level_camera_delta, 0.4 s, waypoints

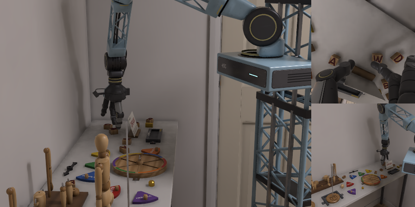R -183 575 1934, -1 100 0, -35 0 94, 45, tips 0 -36 176, 30 121 160, 0 33 178, -30 121 160. Camera 647, 0 25 97, 100 1 0

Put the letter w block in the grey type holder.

R486501543500499500501t500500500i500504496m500501500r500504496
